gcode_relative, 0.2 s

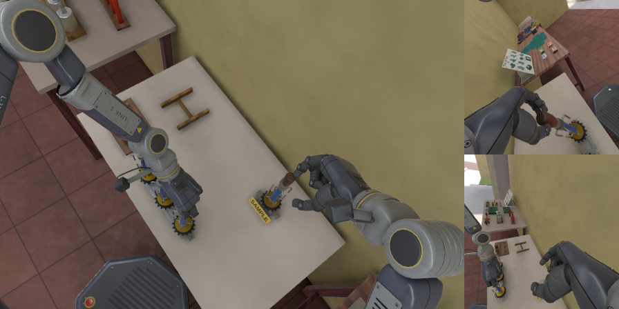R 476 -213 1392, -21 37 -90, 87 49 0, 24, tips 15 20 124, 15 74 125, 7 43 74, -10 40 66, -22 39 60. L 379 -9 1061, 1 0 -100, 18 98 0, 22, tips 15 -28 124, 24 -64 125, 6 -65 125, -10 -41 57, -22 -41 51. Base. Camera 232 -172 1946, 37 15 -92, 59 -80 10

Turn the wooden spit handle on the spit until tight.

T1 G91 G1 X0.0 Y0.0 Z0.0 A0.0 B0.0 C0.0 S23.7
T2 G91 G1 X-0.3 Y-0.7 Z0.2 A-0.2 B0.1 C-22.4 S7.0
T2 M100 (ring) -0.9 -1.1 -1.0
